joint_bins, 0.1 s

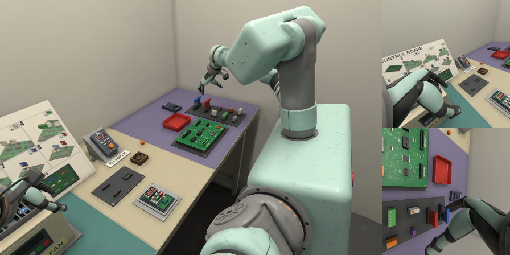R joints 51 84 -12 105 107 -117 25, 531 -458 157, -8 -58 -81, 83 40 -37, 81, tips 13 -10 103, 18 89 104, 3 90 105. L joints 59 120 -43 111 160 -52 16, 481 332 218, -9 -52 -85, -99 17 0, 32, tips 13 -9 104, 13 -70 105, 5 -37 62. Torso joints 139. Base. Camera 94 417 564, 46 -71 -54, -85 -53 -2

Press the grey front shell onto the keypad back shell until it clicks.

139 118 117 117 116 132 167 255 128 128 128 128 128 128 128 128 128 128 128 128 128 128 128 128 100 128 128 128 128 128 128 128 128 128 128 128 128 128
